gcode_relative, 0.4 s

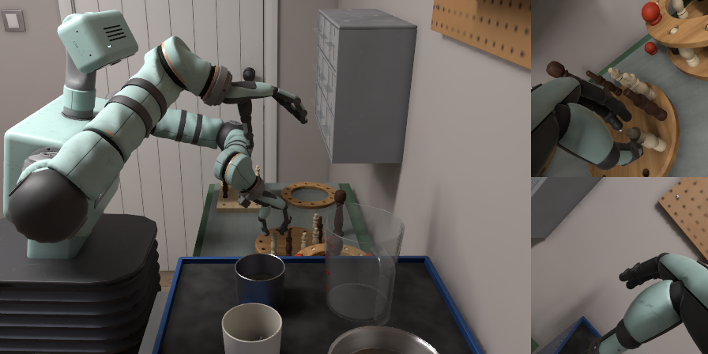R 496 -236 444, 42 8 -90, 88 17 43, 81, tips 13 -10 103, 18 89 104, 3 90 105. L 499 30 100, 0 0 -100, -94 -35 0, 24, tips 12 -21 104, 20 -57 105, 5 -58 105. Base. Camera 484 -1071 710, -1 92 -39, 100 1 0

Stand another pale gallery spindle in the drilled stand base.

T1 G91 G1 X0.0 Y0.6 Z0.1
T2 G91 G1 X-10.1 Y80.0 Z11.0 A-0.1 B-0.1 C-5.1 S24.2
T2 M100 (index) 0.0 -1.0 0.1
